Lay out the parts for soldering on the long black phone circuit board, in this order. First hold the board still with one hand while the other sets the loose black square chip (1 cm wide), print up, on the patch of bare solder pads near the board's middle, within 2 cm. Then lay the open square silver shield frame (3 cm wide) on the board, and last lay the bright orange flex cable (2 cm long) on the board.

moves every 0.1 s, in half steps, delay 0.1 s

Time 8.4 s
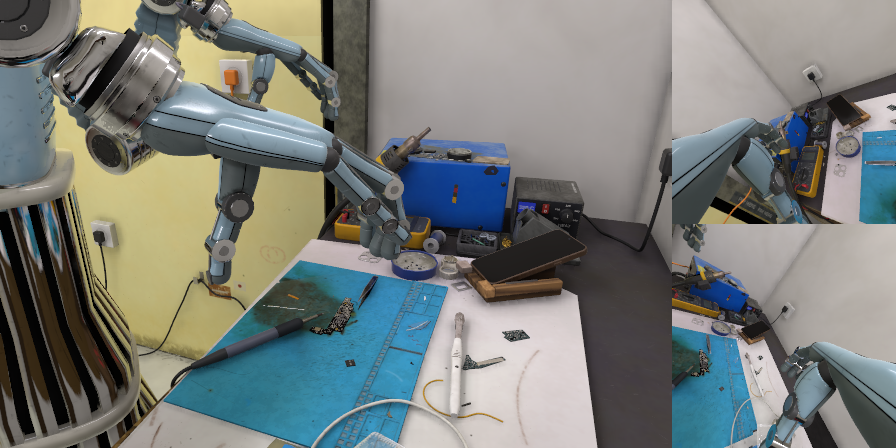C522 R491544344500600500592500540108t516523626i525655627m507655627r489656622l472656603e388504300 L481534447500600500408500460108t516477626i525345627m507345627r489344622l472344603e409547460

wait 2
Rr500488503l500497502
Rr499453501l502470515
Ri501500500r500422477l507429508
Rr502427450l509414472
Rr502460454l504444448
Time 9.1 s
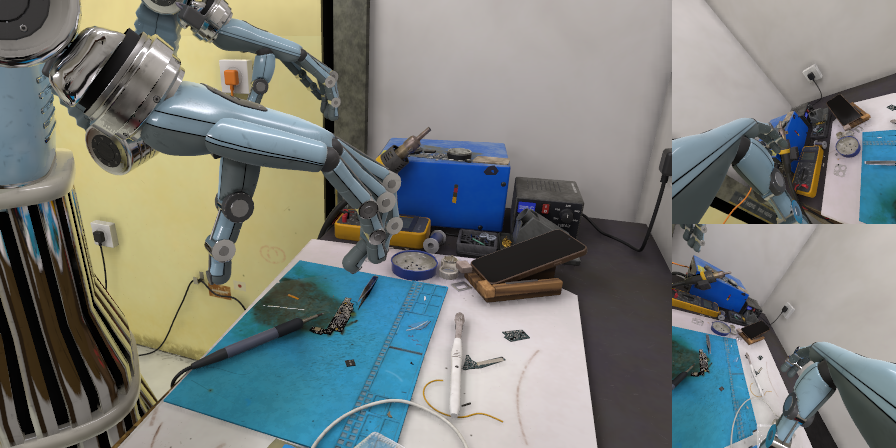C522 R491543344500600500592500540108t516523626i525655627m507655627r488603620l475618619e388504300 L481534446500600500408500460108t516477626i525345627m507345627r489344622l472344603e409547460

Rr501488474l502480459
Rr501498493l500499481
Rr501499497l501499493
Rl501501496 Lt507496501i500496499m500499500
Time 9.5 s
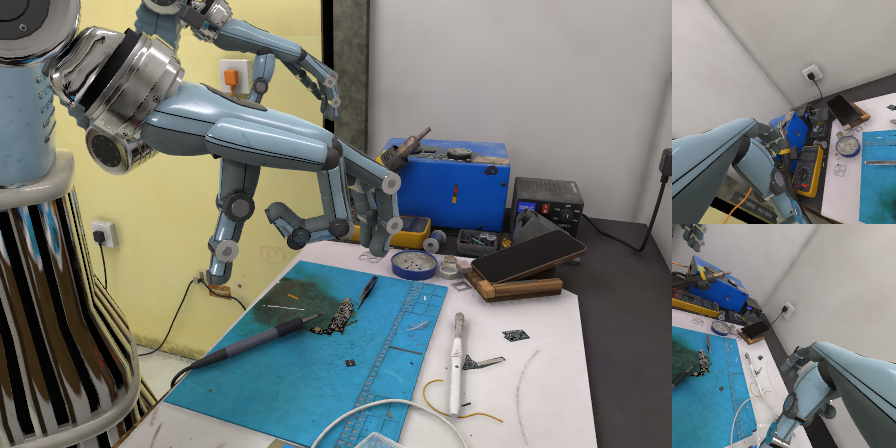C522 R491543344500600500592500540108t516523627i526655627m507655627r490563573l479561568e388504300 L481534446500600500408500460108t516477626i525345627m507345627r489344622l472344603e409547460

Rr500500499l501500498 Lt536473500i501482492m500487499r500495499l500499499
Rl501500499 Lt559442483i502468480m499463490r498480493l496495495
Lt552419457i503462469m498456482r495467484l491490489
Lt512415439i503471470m498457468r493464476l486483479
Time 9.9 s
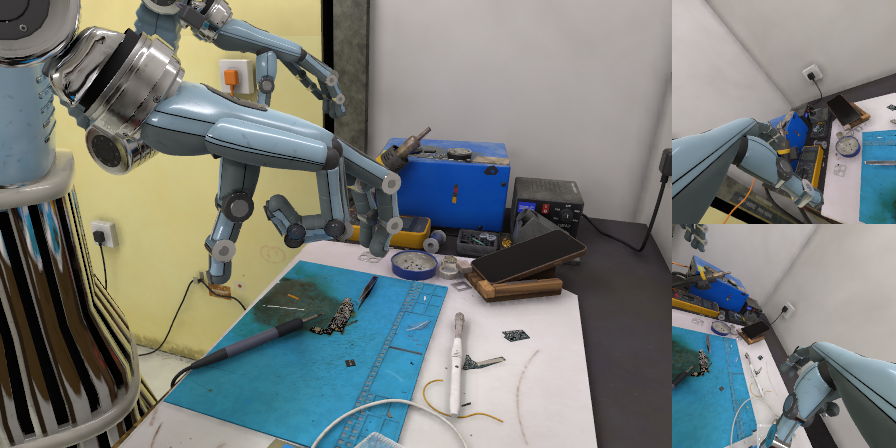C522 R491543344500600500592500540108t516523626i526655627m507655627r491563572l479561564e388504300 L481534446500600500408500460108t555450626i526325618m506327625r488336621l471344603e409547460

Lt485441452i502485481r494473475l487483477
Lt480472477i501495492m500491489r497489487l493492489
Lt488491495i501501501m500502502r499496494l497498496
Lt494502508i501510514m500531529r501512514l499503503
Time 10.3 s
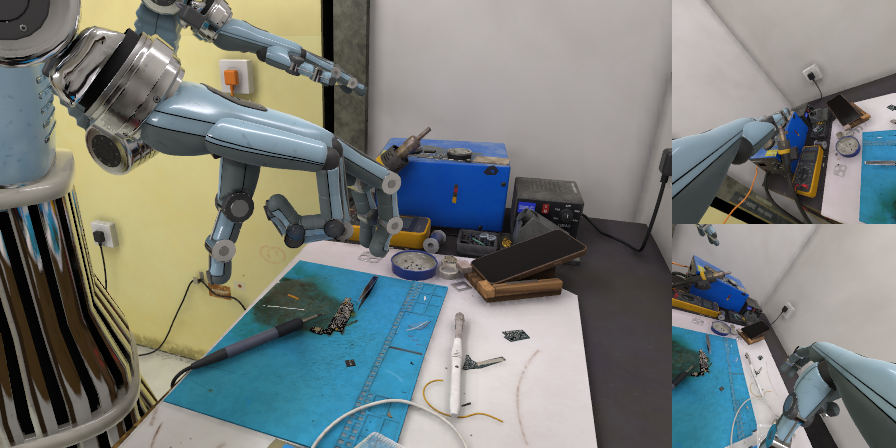C522 R491543344500600500592500540108t516523626i526655627m507655627r491563572l479561563e388504300 L481534446500600500408500460058t567365563i529296589m505285595r481297593l457327582e409547460

Lt489508516i503520526m500604538r504565540l504532526
Lt481513519i503527529m501641487r508626515l515586523
Lt477513513m502608444r508622457l521606479
Lt482510508i500513510m501543444r504570432l514573445
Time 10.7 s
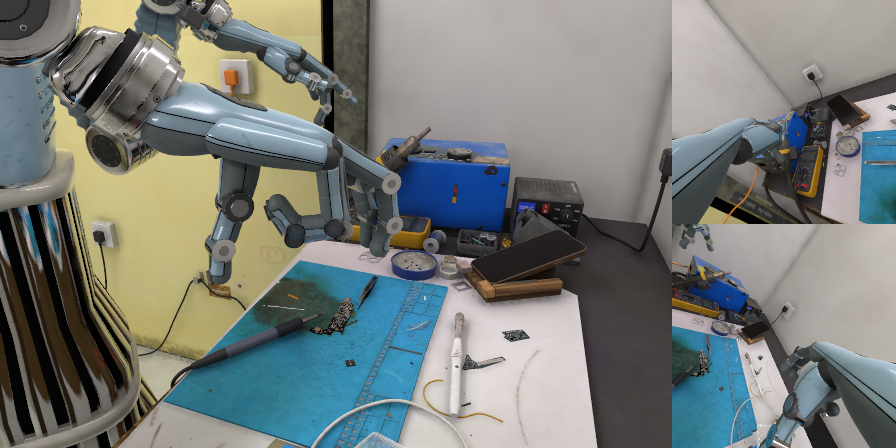C522 R491543344500600500592500540108t516523626i526655627m507655627r491563572l479561563e388504300 L481534447500600500408500460000t553371579i532316614m505395631r486372632l465369613e409547460

Lt491505502i499509506
Lt497503502m500501491
Rt500501500i500499500m500499500 Lt499501501m500500493l501500495
R504500508500494500500t500508502i500488500m500488500 L500500490498504499500r500499498e502500507
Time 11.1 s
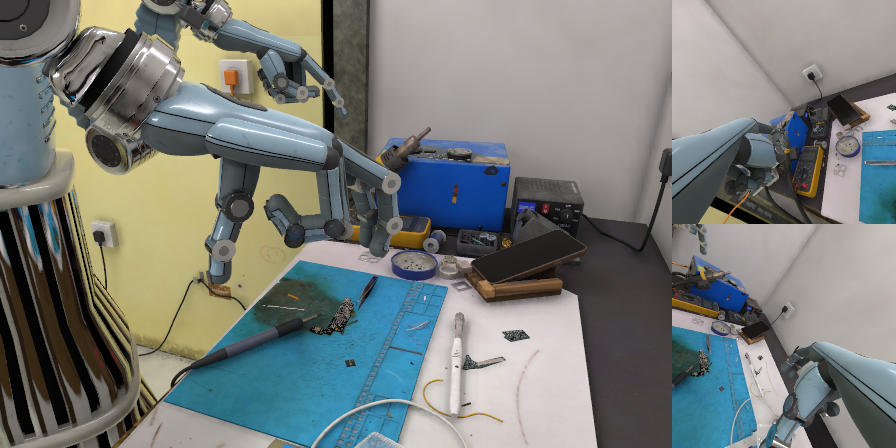C522 R491543344500600500592500540108t516523626i526655627m507655627r491563572l479561563e388504300 L481534446500600500408500460000t536381586i532332626m506438574r490442564l478442559e409547460

R508500522500482500500t500510502 L503502474497512497500t499500499r500499499l501500498e503498518
R515504538500472500500t500510500i500488500m500488500 L507508454495520496500e504498527
R522508552498466499500t500512499i500488500m500488500 L509518435495524493500e505496532
R527514558498464499500t500510499i500488500m500488500 L510532431494524495500e499500538
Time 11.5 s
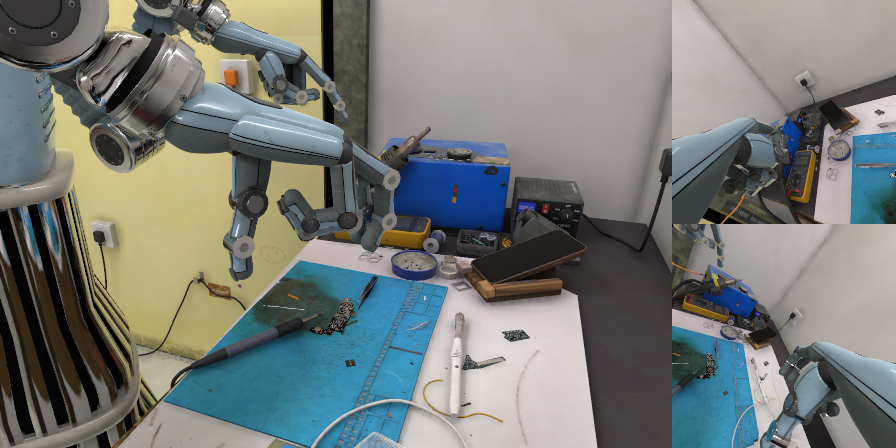C522 R492544349500600500586500551093t516533628i526642627m506643627r491563572l479561563e393502299 L482535441502600498405501468000t534381586i532333627m506438569r490442563l479442557e410547463

R526520560500464500500i500488500m500488500 L509546435494526495500e483508530
R524528556500462500500t500504498i500488500m500488500 L507556444492526494500e465516523
R521536551500462500500t500504499i500488500m500488500 L504566451492526494500e459518531
R517544545500464500500t500509500i500488500m500488500 L505572460492528494500e467508553
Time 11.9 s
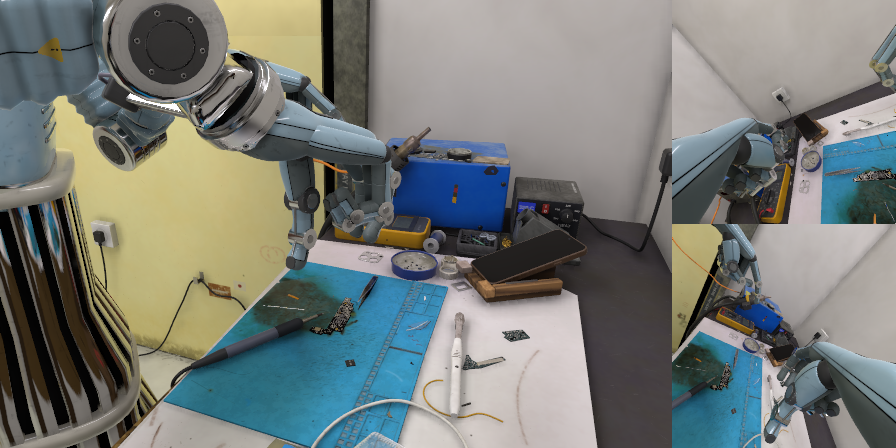C522 R498549361500600499568501573067t516542628i526626627m506626627r491563572l479561563e409502298 L485544426505600494401504486000t534381585i532333627m506438569r491442563l479443557e407548469

R517550540500464500500t500512500i500488500m500488500 L504578470492528494500e466506557
R515556533498462499500t500512500i500488500m500488500 L502580478492526494500e459506549
R511560525498462499500t500512499i500489500m500489500 L501582483492526494500
R508564519500464500500t500512499i500495500m500495500 L502582488492526494500e455506533
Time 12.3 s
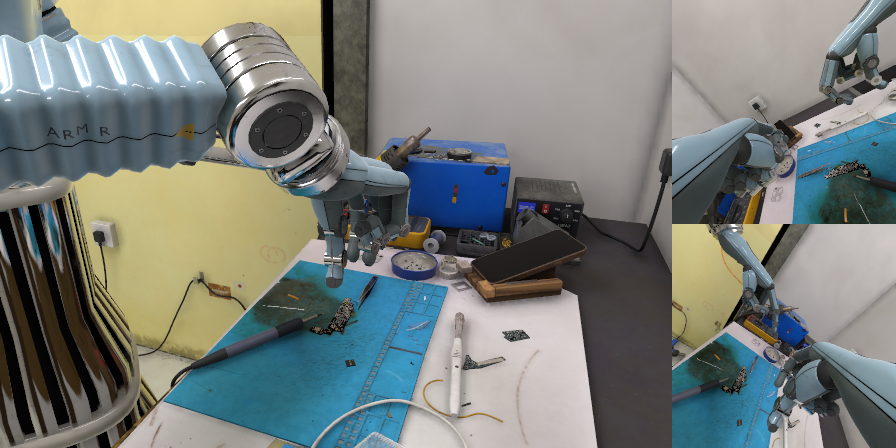C522 R502560370500600498545502589040t516554628i526610627m506611627r491563572l479561563e422508302 L486561419507599489400508506000t534381585i532333627m506438569r491442563l479443557e400550480

R506566515500464500500t500512499i500497500m500497500 L501584493492526494500e460504529
R502560510500462497500t500511500 L499578494492526494500
R501554506498462499500t500507501i500497500m500498500r500500499l501500499 L498570499492526494500
R499544504498468499500t500506499i499494499m500494499r500500497l501500497 L499556502494524495500
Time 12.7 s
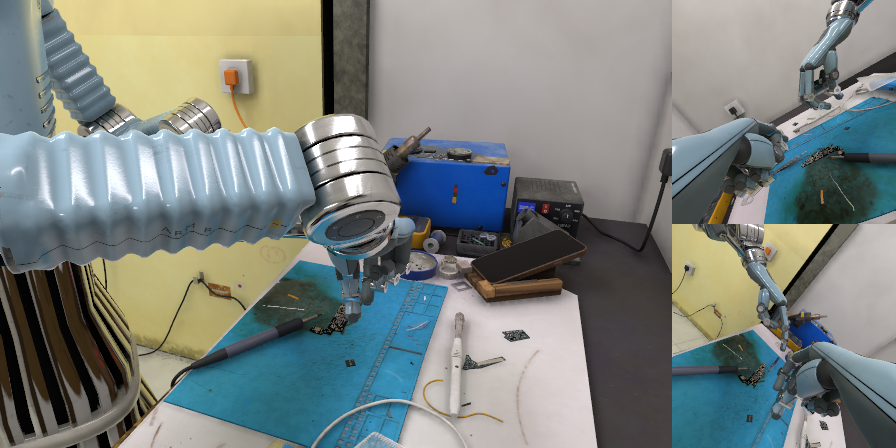C522 R503574373501600498517501598019t516569627i526604627m506604627r491563572l479561563e432517310 L486579416509598482404513524000t534381585i532333627m506438569r491442563l479443557e392550487

R500532503498474499500t500500501i499500500m501500500r499500500l501500500 L500544503495518496500
R500518500500482500500t500503499i500500499m500499500r499500500l500499500 L500526503497512497500
R500506500t500500499i501503500m500503500r500500501
Rl501500500
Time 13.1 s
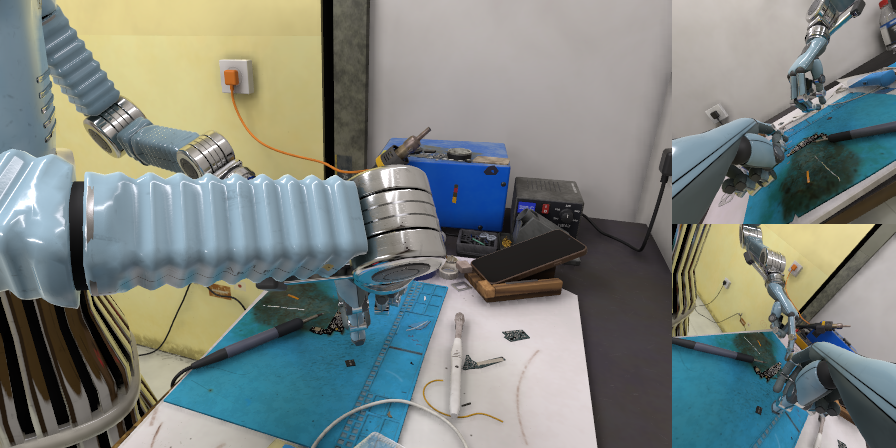C522 R504581374502600499497501600012t516574628i525602627m507602627r490563571l479561563e439521316 L486588416509597478409517537000t534381585i532333627m506438569r491442563l479443557e393547493

hold
hold
R500502500 L499502502
R497508500498502499500 L496508502500500497500
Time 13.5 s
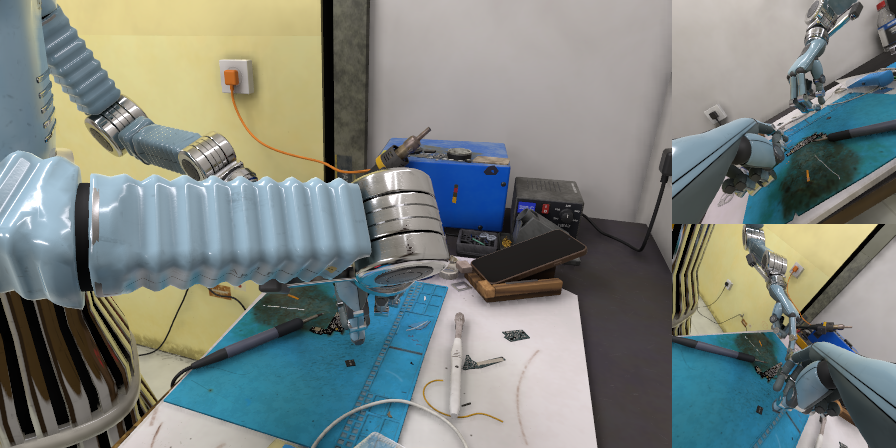C522 R504582374502600499497501600013t516574626i526603627m507604627r491563571l480561563e439521316 L486589416508597478409517538000t534381585i532333627m506438569r491442563l479443557e393547493

R497514500 L495516503
R496520502499502502500 L496522502
R499522502499504502500 L497524500
R499522502500504500500 L499524502
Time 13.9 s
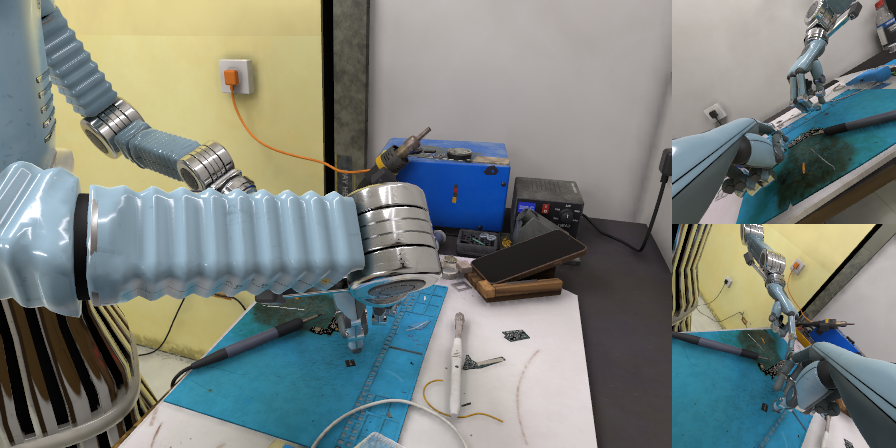C522 R503585374502600498498502600012t516574626i526603627m507604627r491563571l480561563e439523316 L485592416510597477409518538000t534381585i532333627m506438569r491442563l479443557e391548492

R497522500 L499520502
R500520500500502500500 L500514500
R500514500498504499500 L500508500i500501501
R500510500
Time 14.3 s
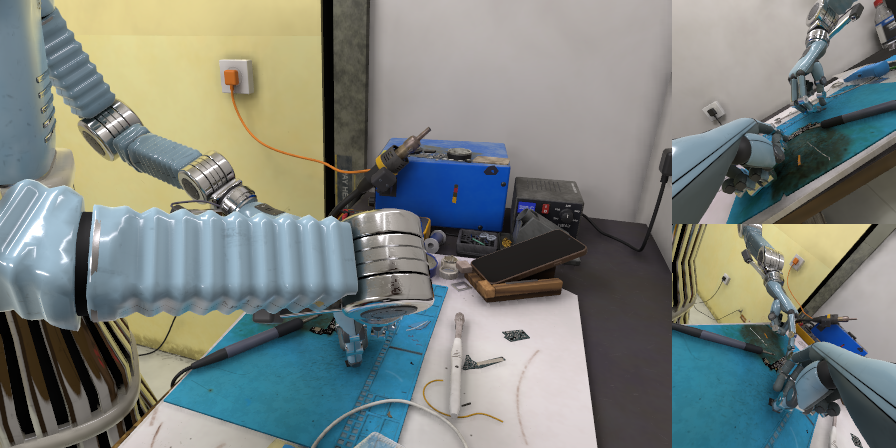C522 R503590374502600498501502600012t516574626i526603627m507604627r491563571l480561563e438525318 L485596417510597477409519538000t534381585i532332626m506438569r491442563l479443557e391549491

R500506500
Li500503502
Ri499501501
hold
Ri500499501m500499500 Li500504502
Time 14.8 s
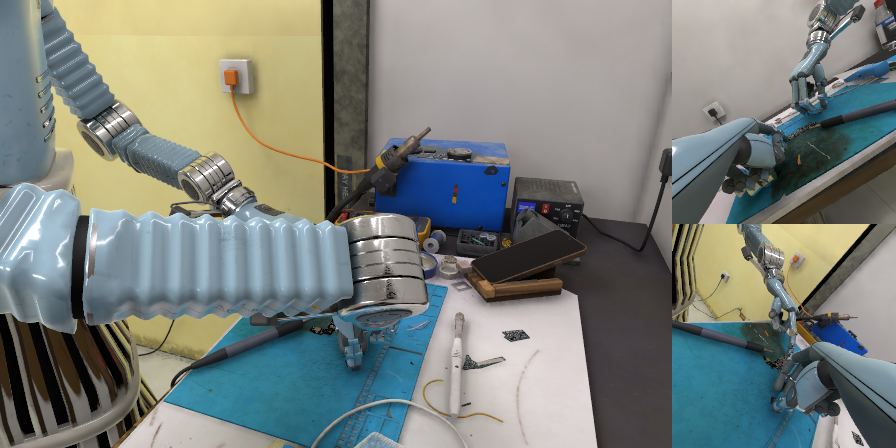C522 R503591374502600497501503600012t516574626i526603627m507604627r491563571l480561563e438525318 L485596417511597477409519538000t534381585i532332626m506438569r491442563l479443557e390549491

Rt500505500i500496501m500495500
hold
R500504500t500505500i500495500m500495500
Rt500498500i500495500m500496500 Li499504503
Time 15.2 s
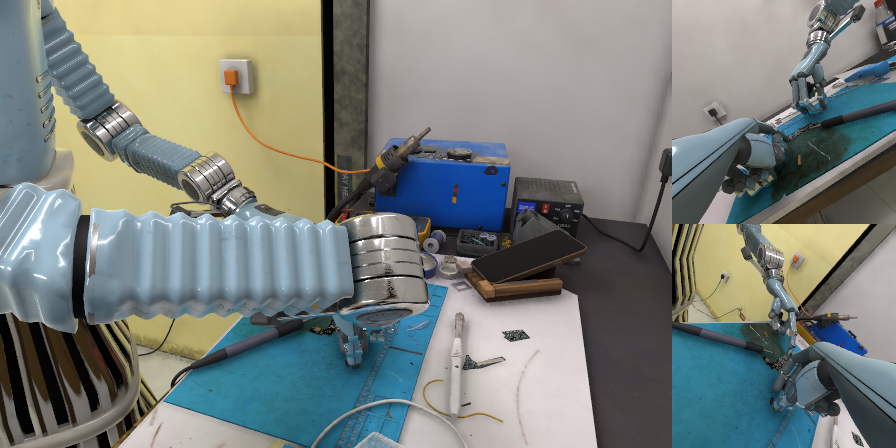C522 R503590374502600497501503600006t516577627i526601627m507600627r491563571l480561563e438525318 L485596417511597477409519537000t534381585i532332626m506438569r491442563l479443557e390549491

Rt500499500i500495500m500496500
R500504497t500505498i500494500m500496500
Rt500505499i499499500m500500499l500500499
Rt500507498i499499499m500499499r499500497l501500497 Li499505503
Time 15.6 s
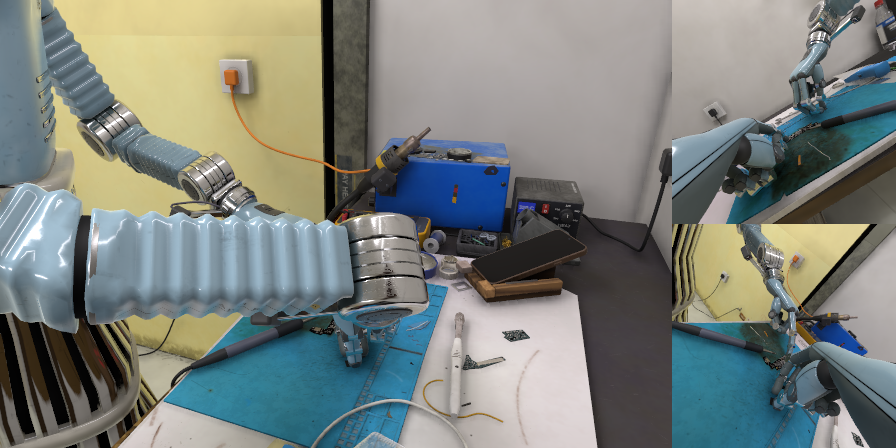C522 R503591374502600497501503600000t516579626i526596627m507595627r491563571l480561563e438526318 L485596417511597477409519537000t534381585i532333627m506438569r491442563l479443557e390549491

Rt501508497i499497499m500497499r500499496l501500496
Rr500500496
Rr500500496l501500497
Rr499500496l501500497 Li499505502
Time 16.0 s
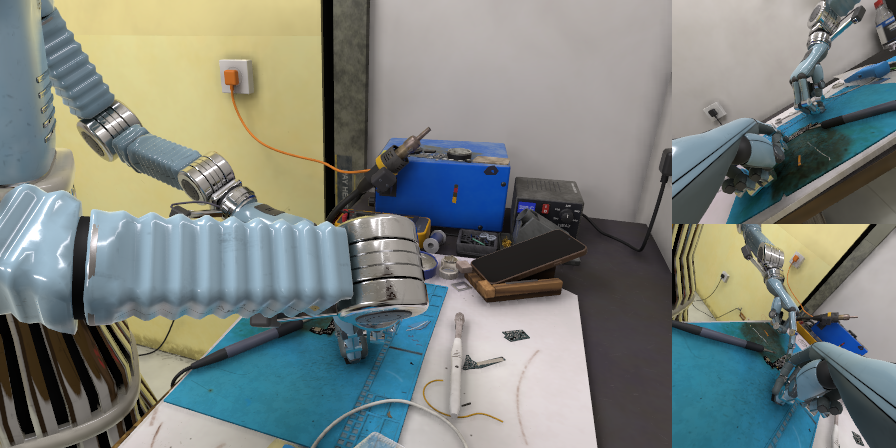C522 R503591374502600497501503600000t517585624i526595626m507594626r491562567l480561559e438526318 L485596416511597477409519537000t534381585i532333627m506438569r491442563l479443557e390549491

Rr499500496l501500497
Rr499500496l500500497
Rr500500496l500500497
Rl500500497 Li499505503
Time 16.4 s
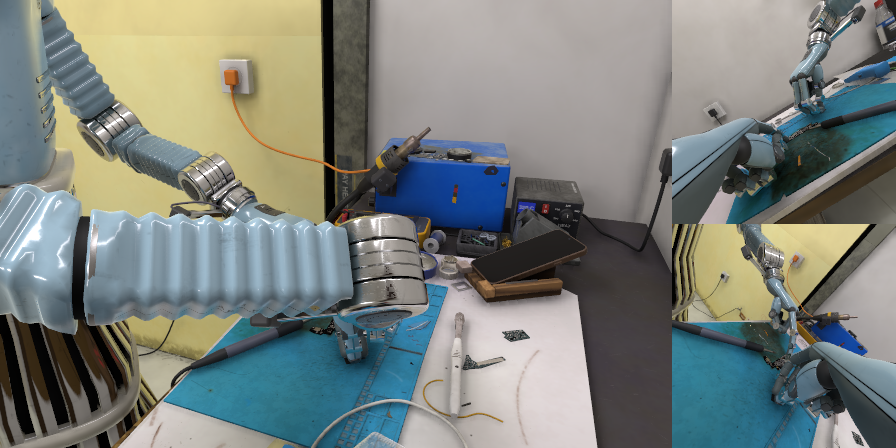C522 R503591374502600497501503600000t517585624i526596627m507594626r491562563l479561555e438526318 L485596416511597477409519537000t534381585i532333627m506438569r491442563l479443557e390549491

Rr500501498l500501497
Rr499502498 L497506500
Li499505504
R498498499r499502499
R498492499r500502499
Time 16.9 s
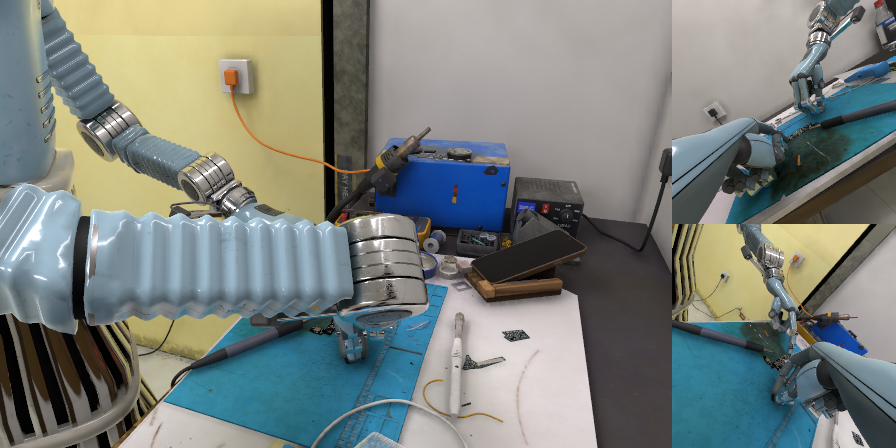C522 R503591374502600497501503600000t517585624i526595627m507594626r490563559l478562551e438526318 L485596416511597477409519537000t534381585i532333627m506438569r491442563l479443557e390549491

R500480500
R502470501
R500470500 Li500505503
R500472500
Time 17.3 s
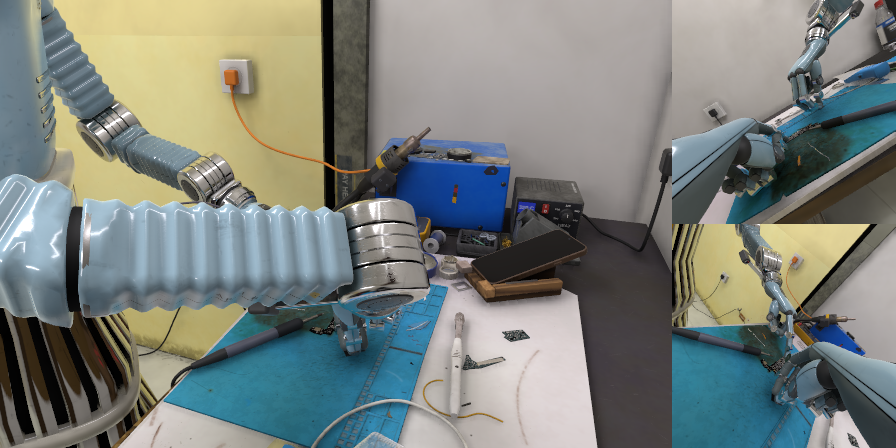C522 R503587374502600497501503600000t517585624i526595627m507594626r491564558l478562551e437524316 L485596416511597477409520537000t534381585i531333627m506438569r491442563l479443557e390549491

R500476500 Li500505502
R500484500
R500492500502500501500
R500496500
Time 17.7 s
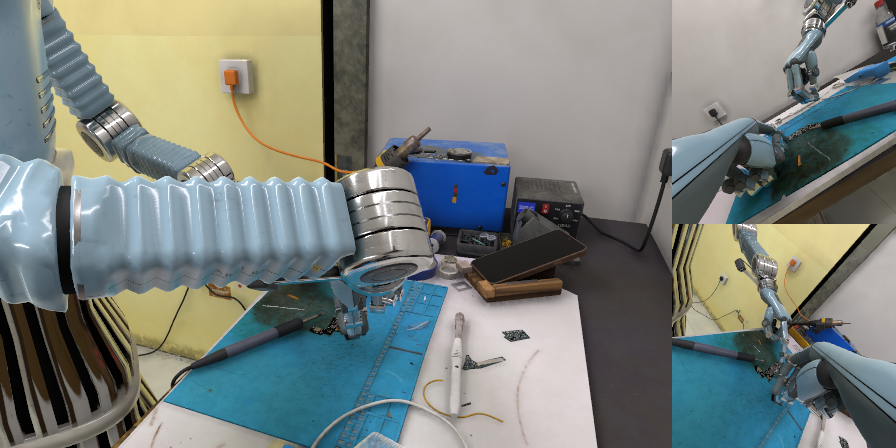C522 R503582374502600497501503600000t517585624i526595627m507594626r491564558l478562551e437522315 L485596416511597477409519537000t534381585i532333627m506438569r491442563l479443557e390549491

hold
Li499505503
hold
R498498509500506500500
R497496523500516500500
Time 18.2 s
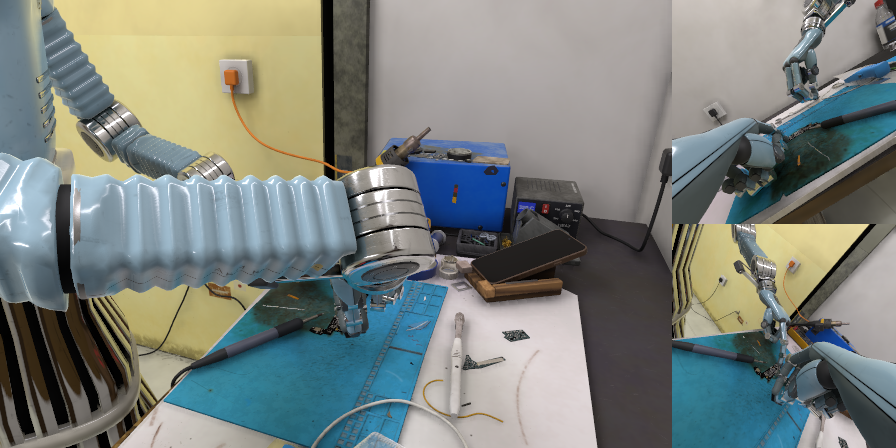C522 R503581374502600498501502600000t517585624i526595627m507594626r491564558l478562551e437522315 L485596416511597477409519537000t534381585i532333627m506438569r491442563l479443557e390549491

R495496540500524500500 Li500505504
R494498555501530498500
R492502563501534498500
R491506565503534500500
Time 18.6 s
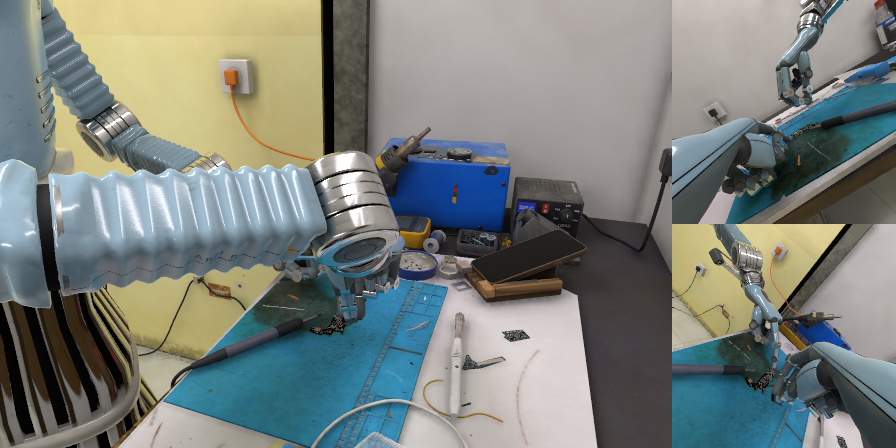C522 R502581382501600497518502598000t517585624i526595627m507594626r491564558l478562551e433523314 L485596416511597477409519537000t534381585i532333627m506438569r491442563l479443557e390549491

R493514556504534498500 Li499504502
R495528540503534497500
R497532523501530498500
R500528510503524500500 Li500505503
